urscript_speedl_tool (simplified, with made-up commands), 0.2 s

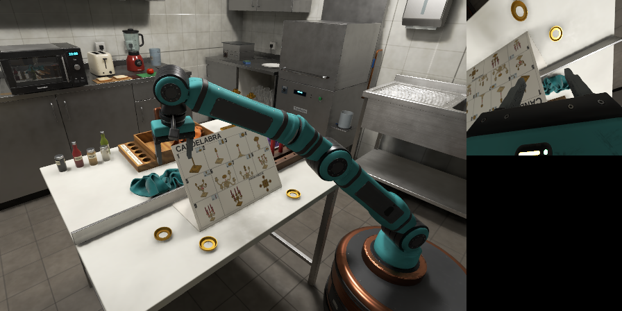R -167 392 718, -7 99 14, -90 0 -43, 78. Base. Camera 663, 1 47 88, 100 -2 0

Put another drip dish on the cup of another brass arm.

speedl(in_tool([0.089, 0.124, 0.211, -0.04, -0.06, -0.33]), a=5)
rq_move(75)
set_base([0.000, 0.000, 0.00])
